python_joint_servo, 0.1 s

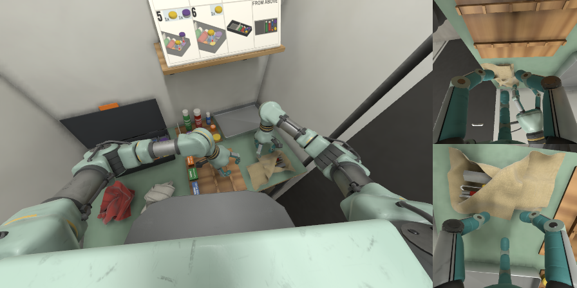R joints 46 33 -52 80 100 -129 -1, 490 -280 877, -17 -9 -98, 13 98 -11, 60, tips 0 -38 147, 33 19 147, -33 19 147. L joints 56 18 -84 108 76 -77 -33, 395 -95 935, 6 -50 -87, 80 54 -25, 43, tips 0 30 147, 26 -15 147, -26 -15 147. Torso joints 507. Base. Head -5 55. Camera 98 -8 1531, 57 -5 -82, -9 -100 0
right.servo_j([0.796, 0.568, -0.910, 1.388, 1.749, -2.250, -0.026])
right.gripper.move(0.060)
right.move_thumb(0.000, -0.038, 0.147)
right.move_index(0.033, 0.019, 0.147)
right.move_middle(-0.033, 0.019, 0.147)
left.servo_j([0.969, 0.313, -1.462, 1.891, 1.332, -1.341, -0.583])
left.gripper.move(0.043)
left.move_thumb(0.000, 0.030, 0.147)
left.move_index(0.026, -0.015, 0.147)
left.move_middle(-0.026, -0.015, 0.147)
torso.move(0.507)
base.move(0.000, 0.000, 0.000)
head.move(-0.087, 0.959)

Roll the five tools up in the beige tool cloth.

right.servo_j([0.670, 0.676, -0.801, 1.605, 1.601, -2.073, -0.059])
left.servo_j([0.970, 0.312, -1.462, 1.890, 1.332, -1.342, -0.583])
base.move(0.000, 0.000, 0.001)
